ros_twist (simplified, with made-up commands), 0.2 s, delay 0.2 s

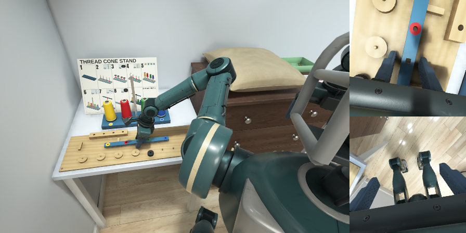R 352 -21 1063, 0 0 -100, 0 -100 0, 110. L 172 560 784, -22 26 -94, 77 64 0, 42. Base. Camera -216 168 1417, 66 35 -66, 50 -87 4

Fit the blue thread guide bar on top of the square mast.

right_twist: {linear: {x: 0.000, y: 0.000, z: 0.000}, angular: {x: 0.00, y: 0.00, z: 0.00}}
right_gripper: {position: 0.110}
left_twist: {linear: {x: 0.000, y: 0.000, z: 0.000}, angular: {x: 0.00, y: 0.00, z: 0.00}}
left_gripper: {position: 0.000}
cmd_vel: {linear: {x: 0.000, y: 0.000}, angular: {z: 0.00}}
